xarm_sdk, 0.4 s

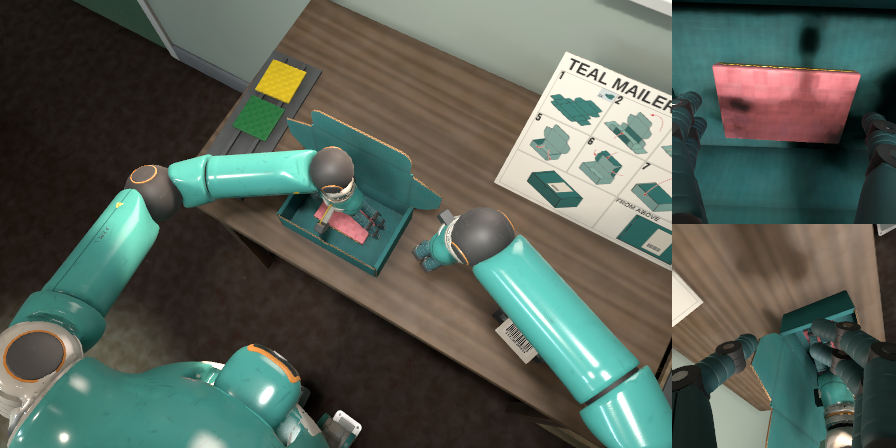R 487 -122 213, 20 18 -96, -90 42 -11, 45, tips 0 -31 145, 12 31 146, -12 30 147. L 497 84 36, 5 -1 -100, 2 100 -1, 126, tips 0 77 145, 12 -76 146, -12 -76 146. Base. Camera 228 -149 1042, 22 23 -95, 51 -85 -8
right.set_servo_cartesian([487.2, -122.3, 212.9, -173.7, 14.5, -113.6])
right.set_gripper_position(301)
right.move_thumb(0.0, -31.4, 145.2)
right.move_index(11.5, 30.7, 146.2)
right.move_middle(-11.5, 30.2, 146.7)
left.set_servo_cartesian([496.6, 83.7, 36.0, -179.2, 3.1, 178.8])
left.set_gripper_position(850)
left.move_thumb(0.0, 76.7, 144.7)
left.move_index(11.5, -75.6, 145.7)
left.move_middle(-11.5, -75.6, 145.5)
base.move(0.0, 0.0, 0.0)

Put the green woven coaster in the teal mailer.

right.set_servo_cartesian([487.2, -122.3, 213.0, -173.7, 14.5, -113.6])
right.move_thumb(0.0, -30.8, 145.2)
right.move_index(11.5, 30.9, 146.2)
right.move_middle(-11.5, 29.9, 146.7)
left.set_servo_cartesian([486.3, 112.4, 102.3, -179.2, 3.2, 179.0])
left.set_gripper_position(837)
left.move_thumb(0.0, 70.2, 145.7)
left.move_index(11.5, -68.1, 146.7)
left.move_middle(-11.5, -68.6, 146.5)
